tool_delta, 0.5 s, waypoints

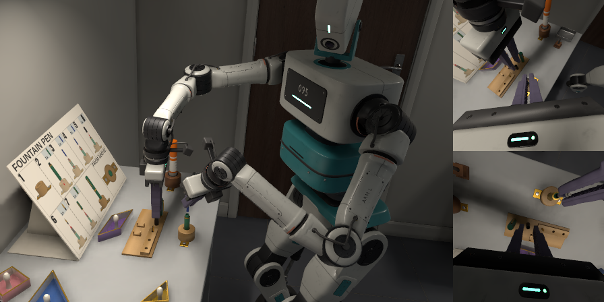R -149 724 1016, 0 100 0, 3 0 -100, 26. L -55 657 971, -36 77 52, 82 0 58, 6. Camera 782, 3 45 89, 100 -7 0

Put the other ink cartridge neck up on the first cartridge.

R500500504500500500500 L498500503501500500499
